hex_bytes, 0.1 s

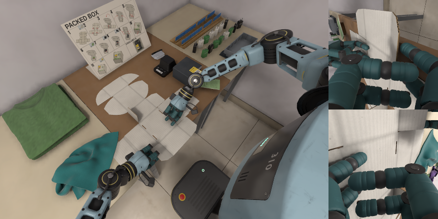R -1 619 299, -55 62 -56, -43 -78 -45, 0, tips 19 -29 130, 19 -21 85, -19 -21 85, -19 -28 130. L -47 608 161, 58 55 60, -38 83 -40, 0, tips 19 30 131, 19 21 84, -19 21 84, -19 24 131. Base. Camera 654, -2 86 51, 100 2 0

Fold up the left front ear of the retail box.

800800800800800800E608008008008008008008008008008008008007FD79381B800800800FFF800800800800800800800800800800800800800800800
